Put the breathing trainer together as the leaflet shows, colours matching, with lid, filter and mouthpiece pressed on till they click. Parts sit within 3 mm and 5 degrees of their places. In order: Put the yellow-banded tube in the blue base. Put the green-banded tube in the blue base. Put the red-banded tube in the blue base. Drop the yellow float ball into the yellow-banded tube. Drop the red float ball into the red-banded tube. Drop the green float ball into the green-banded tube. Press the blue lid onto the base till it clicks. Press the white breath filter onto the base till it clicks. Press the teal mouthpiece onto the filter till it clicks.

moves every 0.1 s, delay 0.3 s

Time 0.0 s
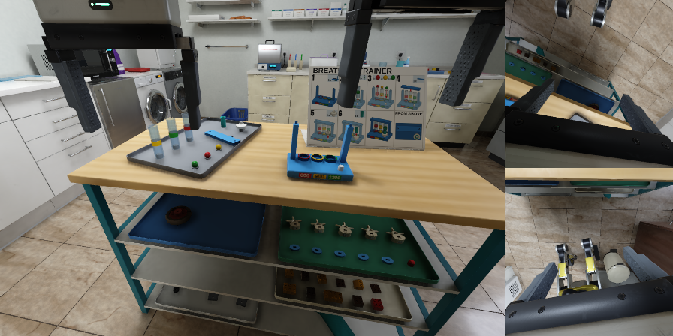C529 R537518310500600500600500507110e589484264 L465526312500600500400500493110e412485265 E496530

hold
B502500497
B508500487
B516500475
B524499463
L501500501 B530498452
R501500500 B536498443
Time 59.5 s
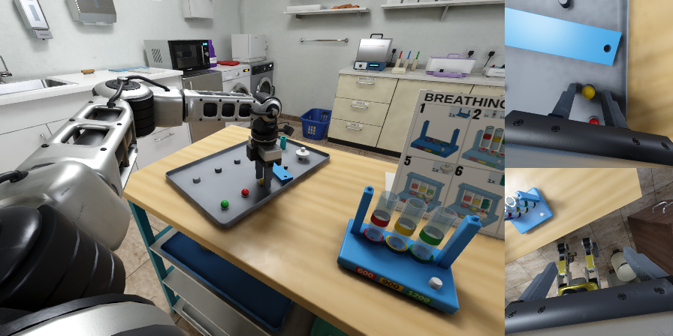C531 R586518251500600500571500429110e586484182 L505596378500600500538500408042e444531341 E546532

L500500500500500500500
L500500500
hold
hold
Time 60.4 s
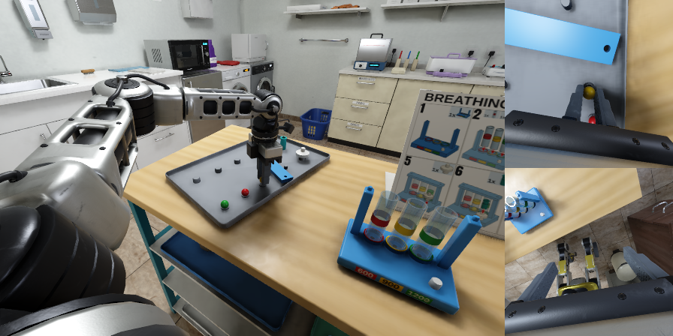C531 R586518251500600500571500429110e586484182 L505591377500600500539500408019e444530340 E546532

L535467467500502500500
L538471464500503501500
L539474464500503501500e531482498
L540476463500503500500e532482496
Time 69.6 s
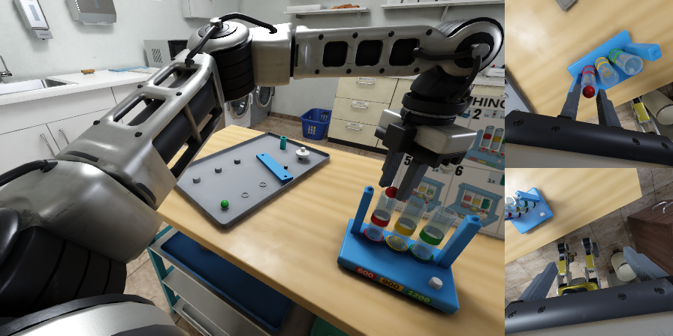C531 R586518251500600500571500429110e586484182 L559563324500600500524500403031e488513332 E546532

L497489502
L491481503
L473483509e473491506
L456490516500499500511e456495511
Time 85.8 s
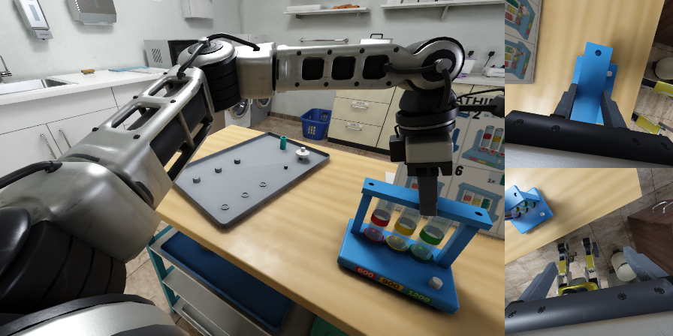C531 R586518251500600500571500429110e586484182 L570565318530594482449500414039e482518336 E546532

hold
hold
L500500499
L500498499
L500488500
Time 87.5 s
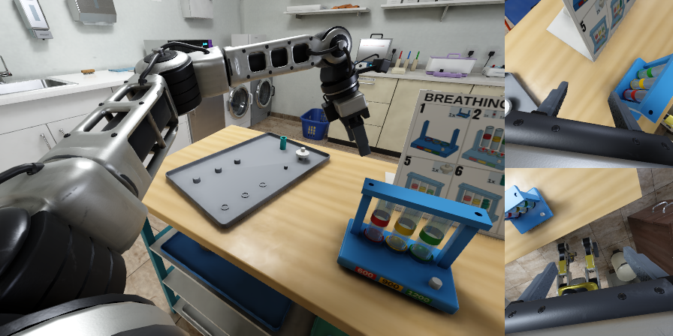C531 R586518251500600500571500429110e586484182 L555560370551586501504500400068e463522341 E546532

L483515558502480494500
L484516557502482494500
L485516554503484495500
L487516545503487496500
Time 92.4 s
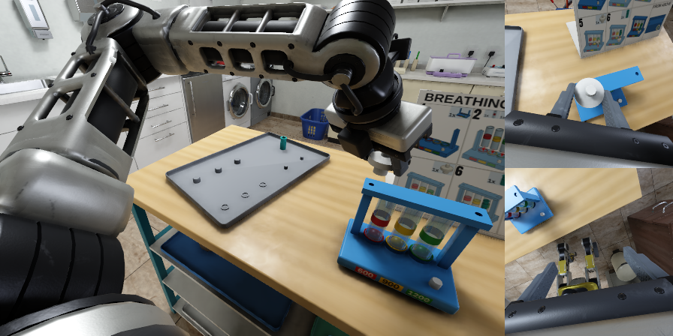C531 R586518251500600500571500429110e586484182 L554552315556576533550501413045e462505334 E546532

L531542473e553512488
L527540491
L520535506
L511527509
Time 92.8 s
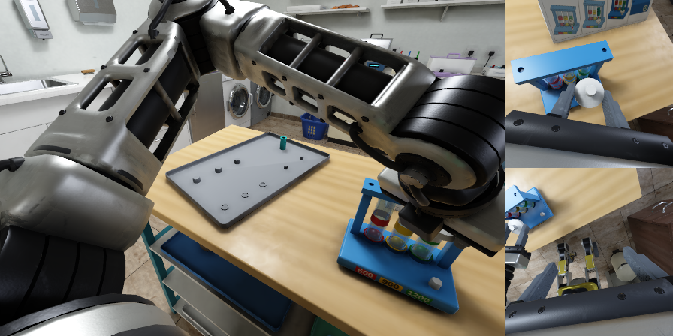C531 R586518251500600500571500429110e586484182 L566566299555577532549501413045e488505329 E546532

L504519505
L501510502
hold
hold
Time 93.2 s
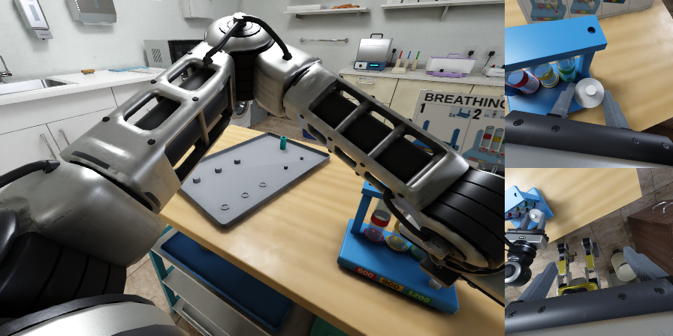C531 R586518251500600500571500429110e586483182 L573580300556577532549500413045e494513329 E546532

hold
L499501501
L498503501
L498505501
L500505500500501500500
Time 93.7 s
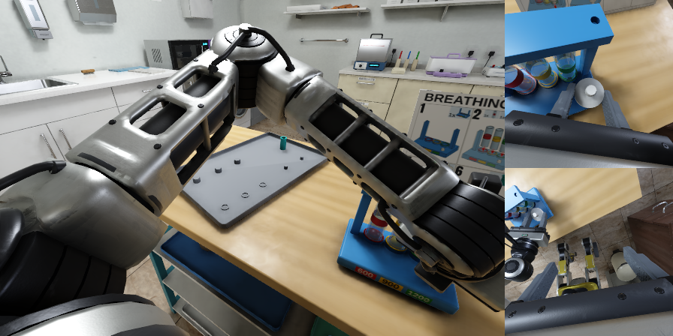C531 R586518251500600500571500429110e586484182 L573582300556577532549500413045e494514329 E546532

L500505500
L500505500
L500504500
L500504500e502499498
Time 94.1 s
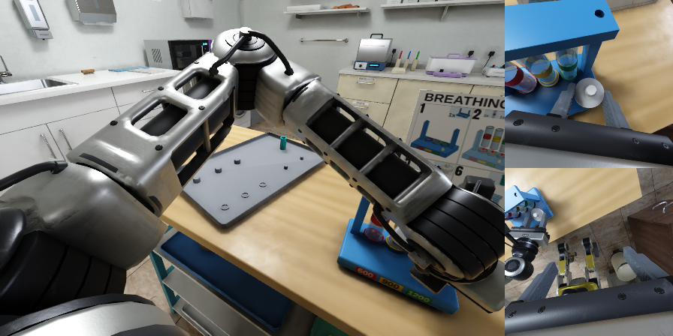C531 R586518251500600500571500429110e586484182 L573584300556577531548500412045e494515330 E546532

L500505500
L500505501
L500505501
L500505501
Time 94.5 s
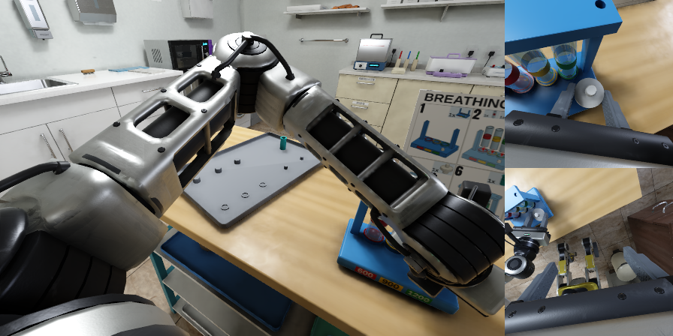C531 R586518251500600500571500429110e586484182 L573586300556577531548500412045e495516330 E546532

L500506500
L499506500
L499508500
L499510501
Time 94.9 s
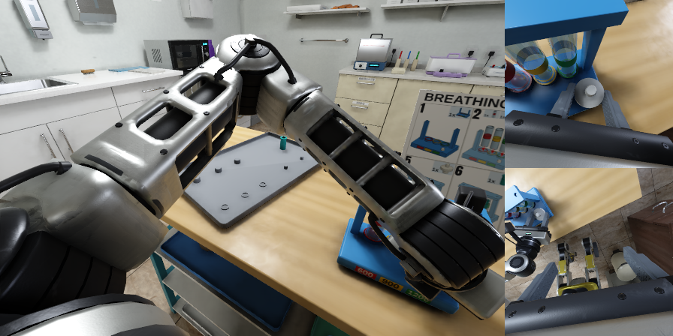C531 R586518251500600500571500429110e586483182 L573588300556576531548500412045e496517330 E546532

L499513501
L499514501
L500501501499500501500
hold
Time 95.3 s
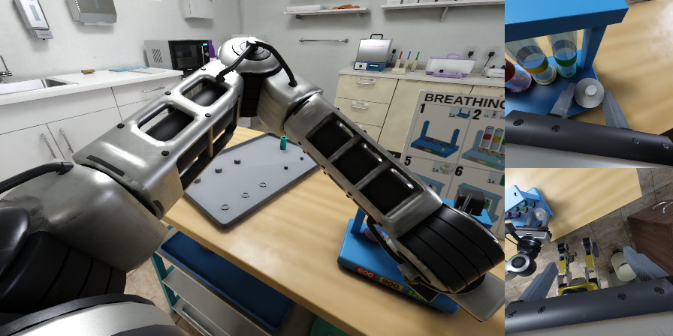C531 R586518251500600500571500429110e587484182 L573588300557576532548500412045e496518330 E546532

hold
hold
hold
hold
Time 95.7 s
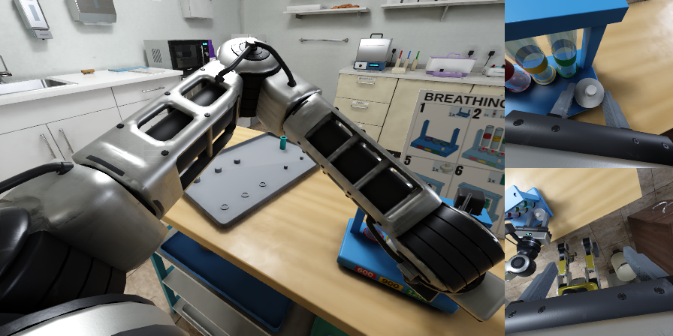C531 R586518251500600500571500429110e586483182 L573588300557576532548500412045e495518330 E546532

L499501501499499501510
hold
L500500500499500501500
hold
L500495499
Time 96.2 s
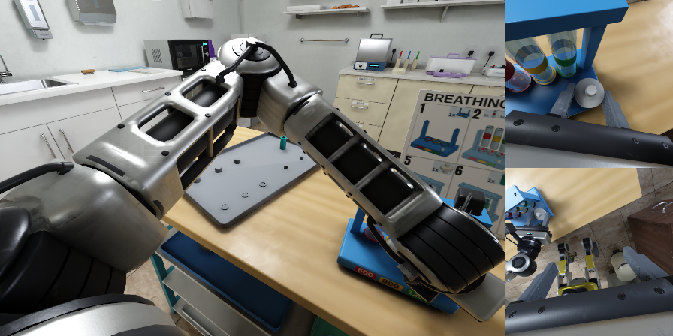C531 R586518251500600500571500429110e586483182 L573588300556576532549500413055e495518330 E546532

L497485498
L490473498500499500500
L476462501501497499500e475475502
L466457509501496499492e462473504
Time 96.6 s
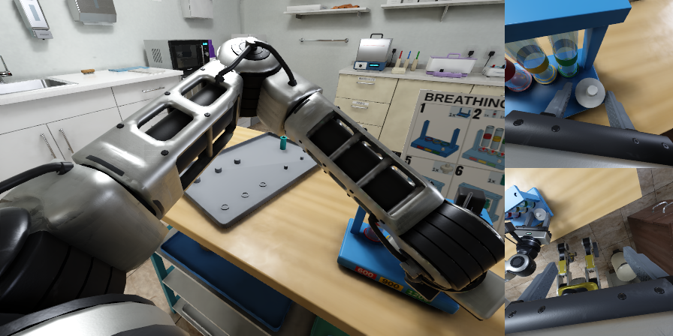C531 R586518251500600500571500429110e586483182 L573587300556577531549500413055e494516330 E546532

L464457521501495499500e450479508
L466460533501495499500e443488509
L468464542501494499500e441496508
L471468548501493499500e444504506
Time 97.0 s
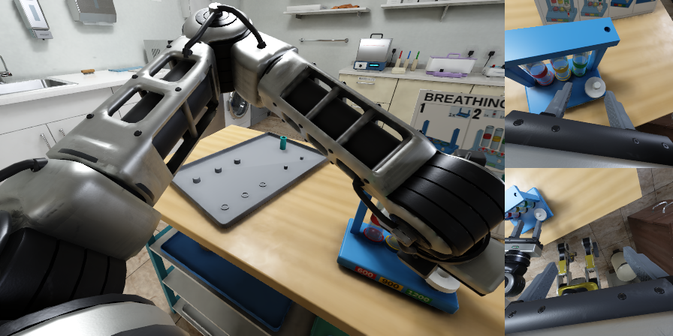C531 R586518251500600500571500429110e586484182 L561570303555576535553500415046e478506332 E546532

L474472552501492499500e450509503
L477475555501492499500e457512501
L480479557501492499500e466513500
L481482559501492499500
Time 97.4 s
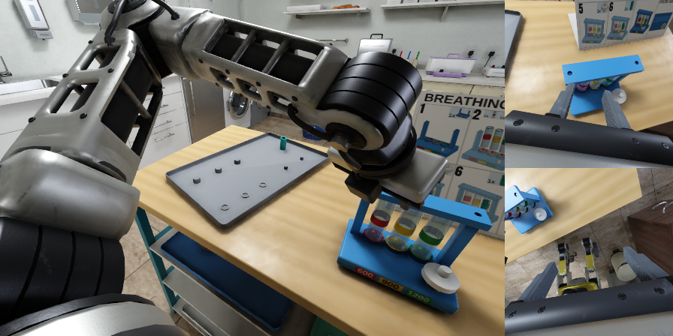C531 R586518251500600500571500429110e586484182 L548554322554574541560500420047e453507335 E546532

L483485561502492499500
L485488562502491499500
L487491563502491498500
L488494563502491498500e498505501
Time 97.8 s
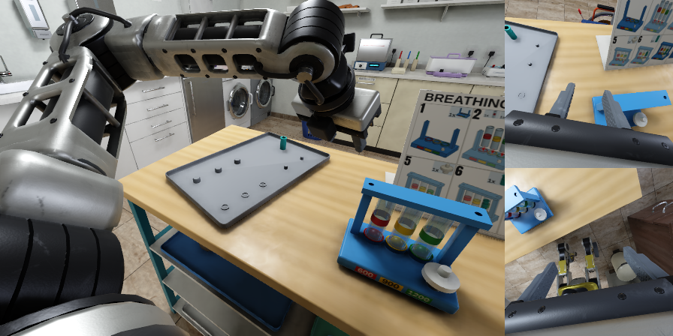C531 R586518251500600500571500429110e586484182 L539545348550572548570500428047e440513335 E546532

L490497563502491499500e502501501
L491499563503491499500e508502503
L492504564503492499500e512504505
L494507564502492498500e517503506
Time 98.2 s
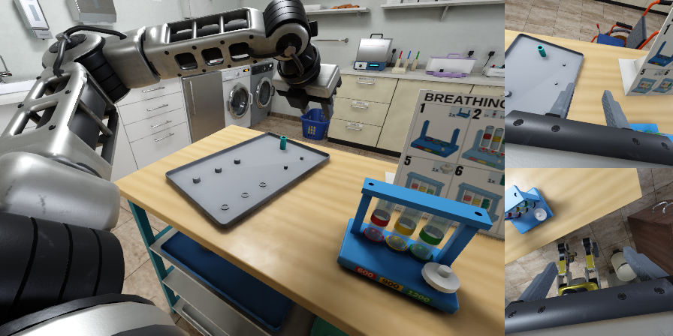C531 R586518251500600500571500429110e586484182 L533541376544570556579500438047e439516336 E546532

L495512562502492498500e522505507
L496517560503493499500e526506507
L497523558503493499500
L498530554502493499500
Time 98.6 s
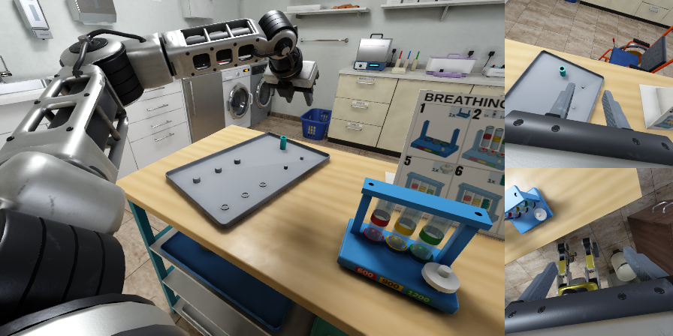C531 R586518251500600500571500429110e586484182 L529544404538568563586500449047e446518338 E546532

L500539547502494499500
L501543536502495499500
L501542523502497499500
L501537512502498499500
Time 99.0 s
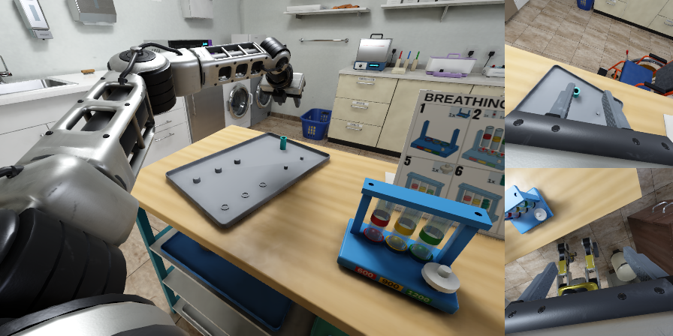C531 R586518251500600500571500429110e586484182 L527558432531566569591500459047e461524341 E546532

L502528505501498499500
L502518501
L502508500
L501502500
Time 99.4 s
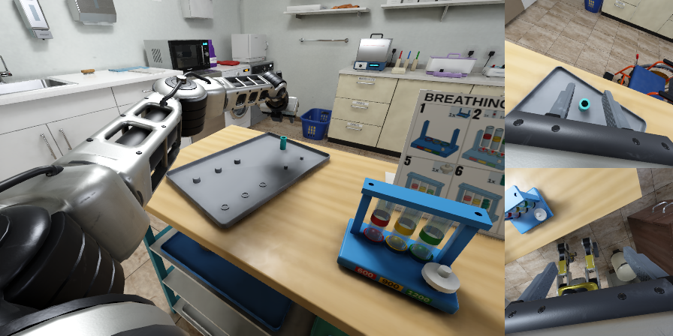C531 R586518251500600500571500429110e586483182 L526573439529564571593500462047e467533342 E546532

hold
hold
L500511498
L501521497500499501500
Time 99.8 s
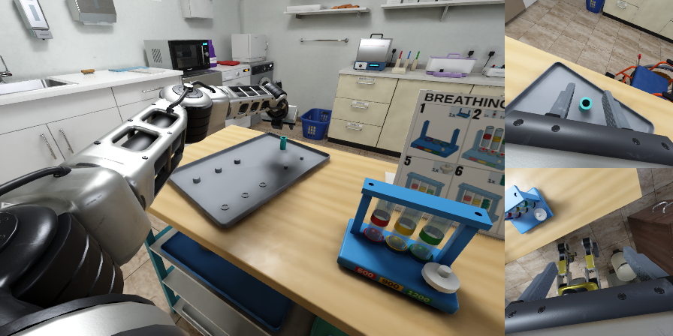C531 R586518251500600500571500429110e586484182 L527576439529564571593500463047e468534342 E546532

L501526498
L502525499
L500521499
L500514500
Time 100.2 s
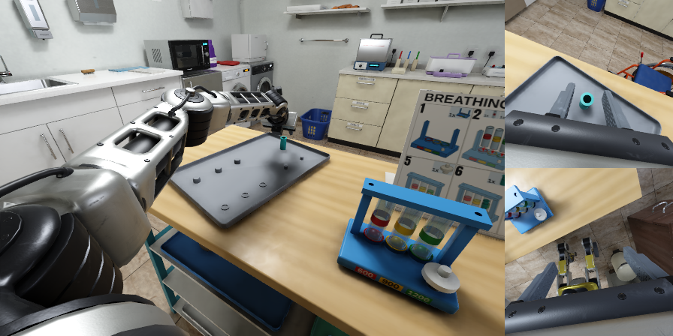C531 R586518251500600500571500429110e586483182 L527583438527564571593501464047e468537342 E546532

L500506500
L500502500
hold
L500500500500500500466
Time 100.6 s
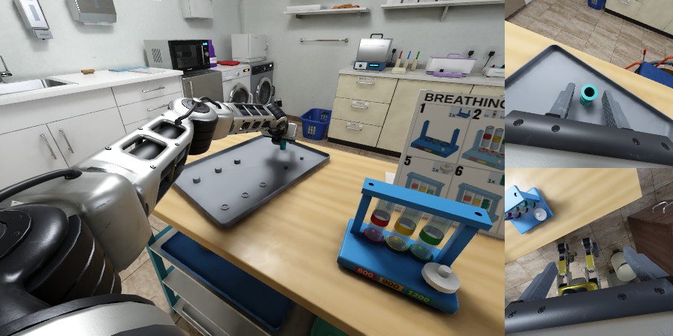C531 R586518251500600500571500429110e586483182 L527590438527564571593501464047e469540342 E546532

hold
hold
hold
hold
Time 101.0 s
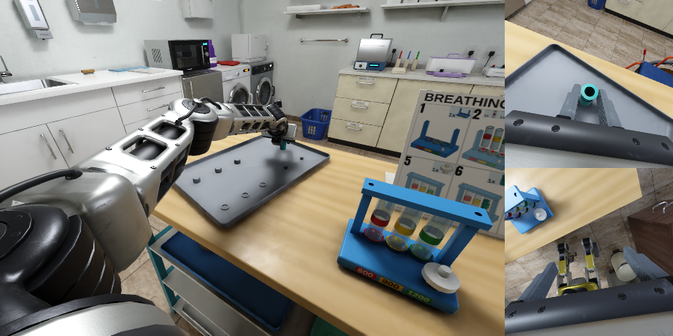C531 R586518251500600500571500429110e586483182 L527590438527564571593501464023e469540342 E546532

hold
L500488500
L500474499
L501459492
L504452484500501500500e482470498
L506454470
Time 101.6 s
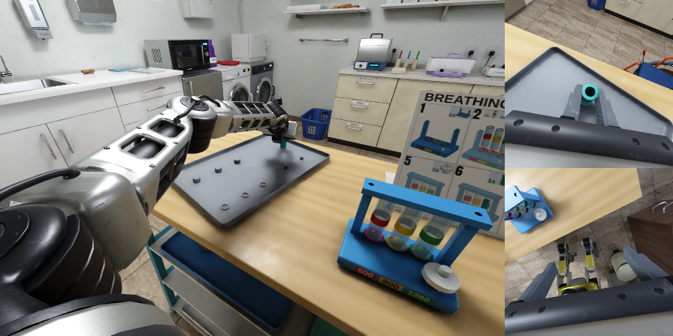C531 R586518251500600500571500429110e586483182 L527584438527564572593501464023e468537342 E546532

L508461457499501500500
L507470448499502500500
L507478443500502500500
L506485441
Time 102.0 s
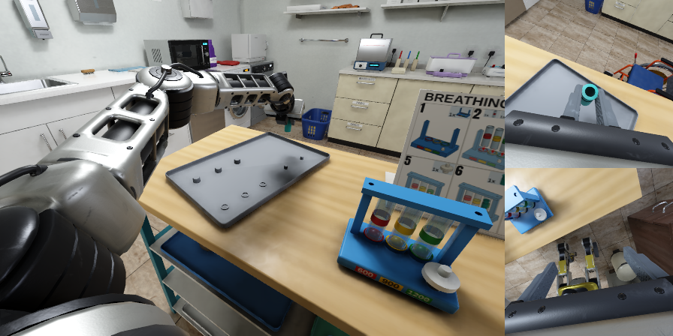C531 R586518251500600500571500429110e586483182 L530563422529564571592500462023e458524341 E546532

L505489440499502500500
L504492439e486491495
L504494439499502500500e490490495
L504497438
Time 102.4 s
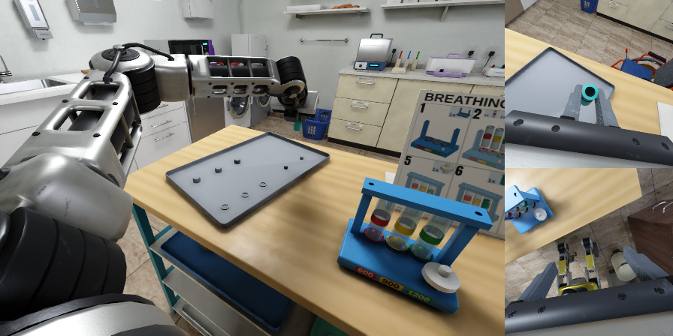C531 R586518251500600500571500429110e586483182 L532556399531564571592500460023e446520339 E546532

L504499438499502501500
L505499438500503501500
L506500438e513488499
L507502438499502500500e521483497
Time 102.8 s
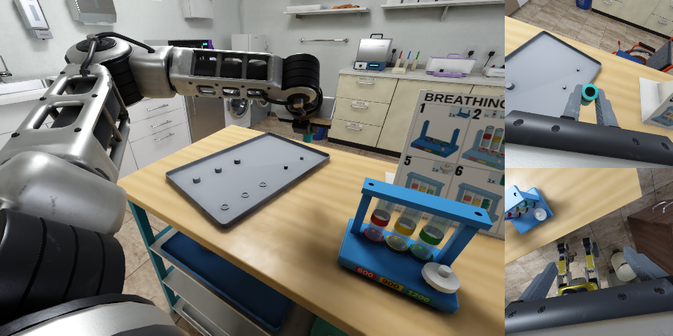C531 R586518251500600500571500429110e586484182 L534554371533564569590500457023e444516337 E546532

L508503438499502500500e528480496
L511503438499502500500e538480494
L514505439499502501500e547479491
L519507440499502501500e555480487
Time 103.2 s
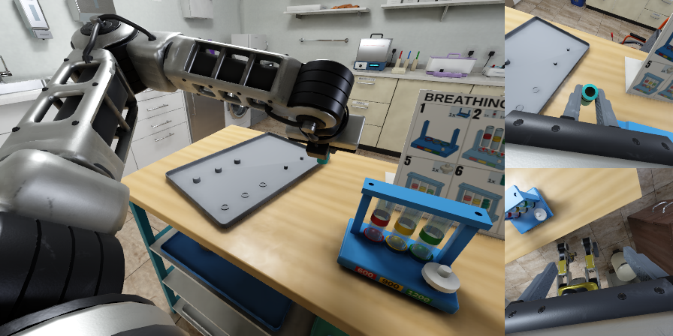C531 R586518251500600500571500429110e586483182 L536554344535564569589500454023e452509336 E546532

L524508442499502500500e561484481
L530511447499502500500e564490476
L537513453500502500500e563497473
L544515464500502500500e556505473
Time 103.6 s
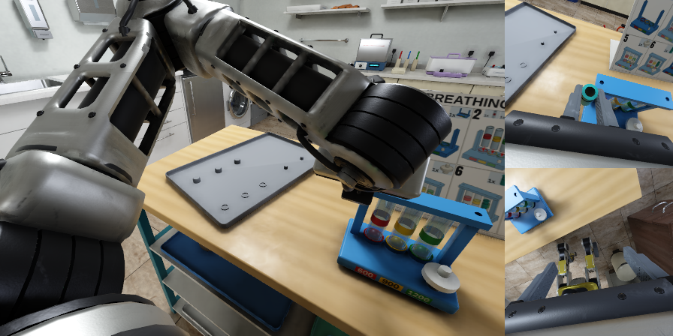C531 R586518251500600500571500429110e586483182 L546557315537564567587501451023e476501330 E546532

L549516476499502500500
L545515489
L537514498
L522515502
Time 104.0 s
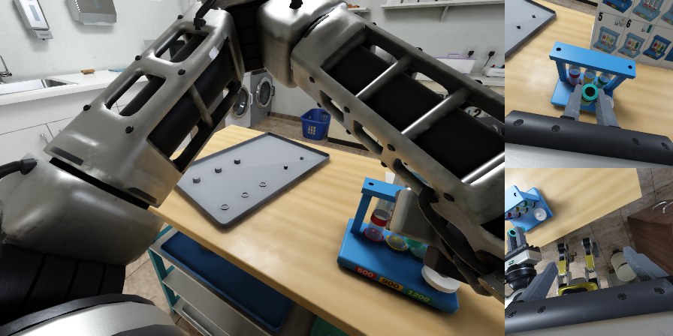C531 R586518251500600500571500429110e586483182 L566564301538565566587501450023e501502318 E546532

L508515502
L501509502
L500503501500501500500
hold
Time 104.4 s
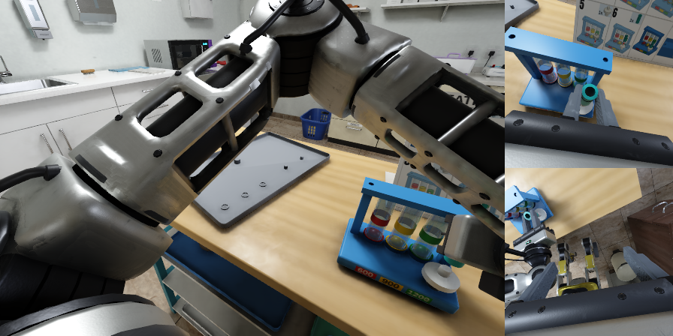C531 R586518251500600500571500429110e586483182 L573570301538565566586501450023e508507315 E546532

hold
L499501500
L498503500
L499505500
L500505500
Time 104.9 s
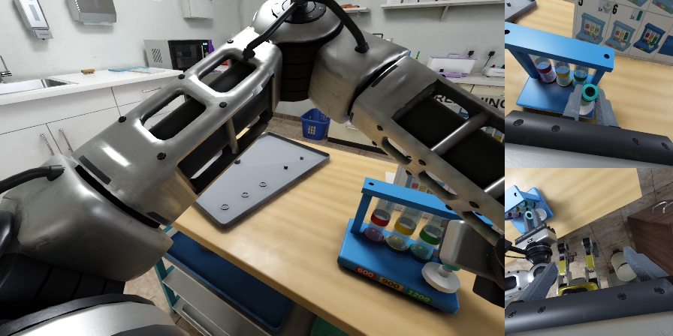C531 R586518251500600500571500429110e586483182 L573570301539565566586501449023e508508315 E546532

L500505500
L500505500
L500505500
L500505500
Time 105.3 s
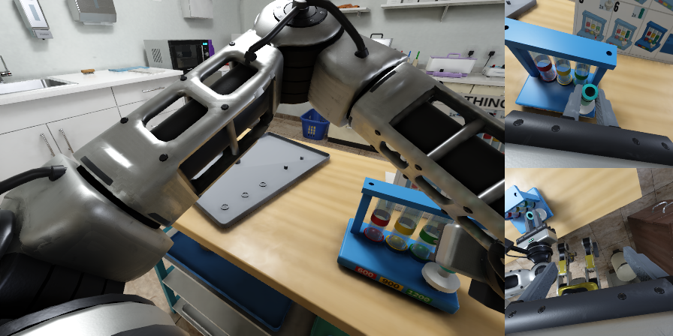C531 R586518251500600500571500429110e586483182 L573573301539565566586500449023e509509316 E546532

L499505500
L499506500500500500500
L499507500
L499508500
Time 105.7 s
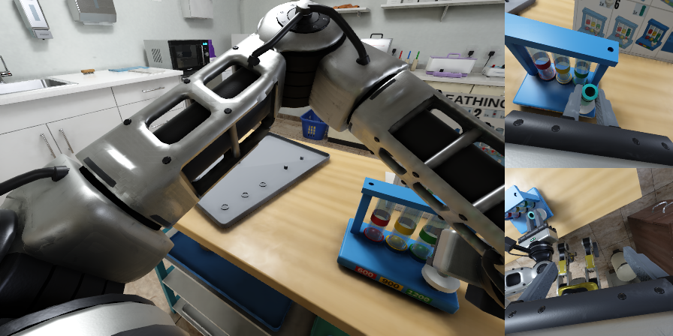C531 R586518251500600500571500429110e586483182 L573574301539564566586500449023e510510316 E546532

L499509501
L500510501
L500510501
L499510500
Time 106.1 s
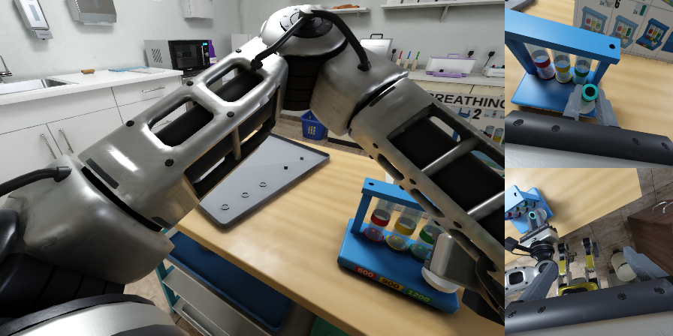C531 R586518251500600500571500429110e586483182 L573576301540563566586500449023e510511316 E546532

L499513501
L500501501499500501500
hold
hold
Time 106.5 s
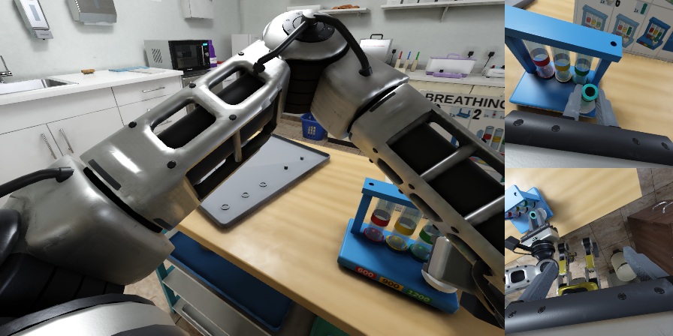C531 R586518251500600500571500429110e587484182 L573577301540563567586499449023e511512316 E546532

hold
hold
hold
L499501500500500501512
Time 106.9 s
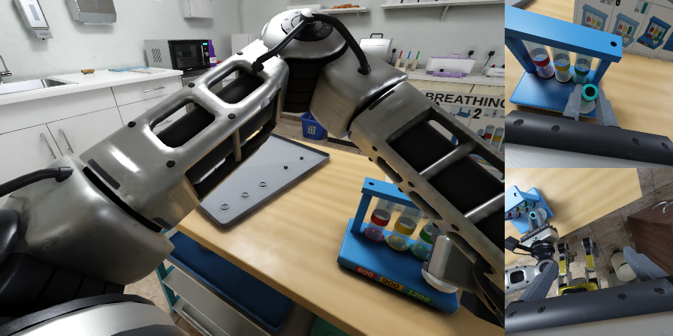C531 R586518251500600500571500429110e586483182 L573576301540564566586500449023e510511316 E546532

hold
hold
hold
L500496500
L500484500
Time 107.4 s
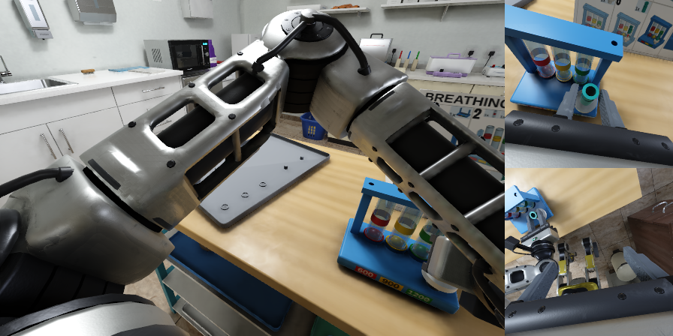C531 R586518251500600500571500429110e586483182 L573577301539564566586500449035e510511316 E546532

L499469502
L495454507
L489446512500500500530
L483445519
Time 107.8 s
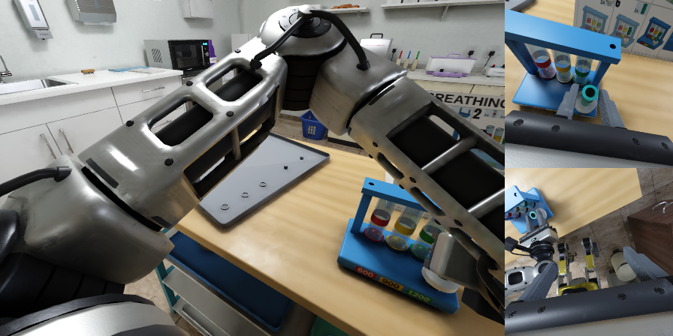C531 R586518251500600500571500429110e586483182 L573569301539564566586500449035e508508316 E546532

L478447525e457478513
L475450529e454482513
L475456529e456489512
L475468528
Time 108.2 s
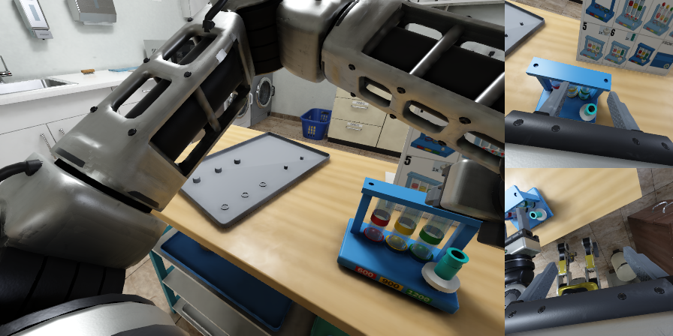C531 R586518251500600500571500429110e586483182 L566545309539564566586500448065e492498321 E546532

L478483524
L486499516
L494509508
L498508503
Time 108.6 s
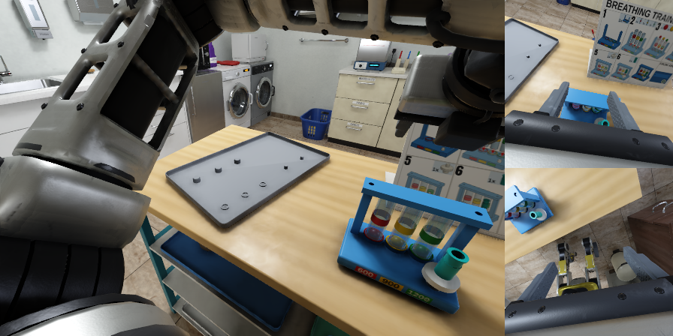C531 R586518251500600500571500429110e586483182 L555531321540564566586500448065e474495327 E546532

hold
hold
hold
hold
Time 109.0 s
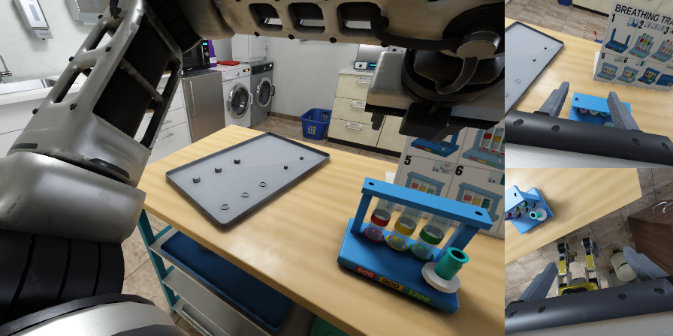C531 R586518251500600500571500429110e586483182 L553533323539564566586500449065e472497328 E546532

hold
hold
hold
hold
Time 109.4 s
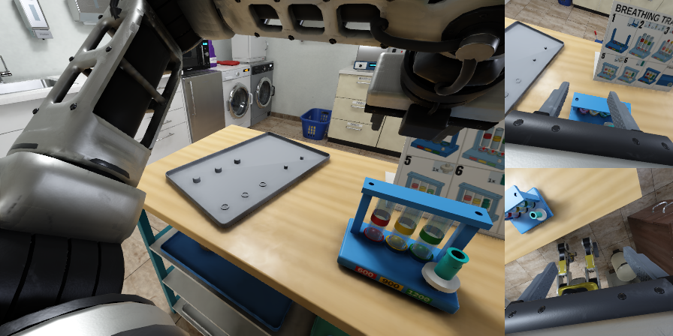C531 R586518251500600500571500429110e586483182 L553533323539564566586500449065e472497328 E546532

hold
hold
hold
hold
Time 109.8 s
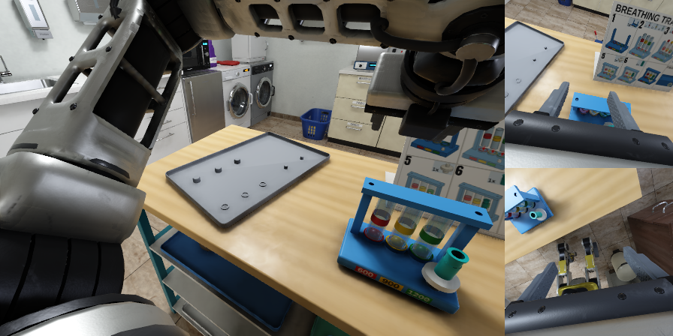C531 R586518251500600500571500429110e586483182 L553533323539564566586500449065e472497328 E546532

done
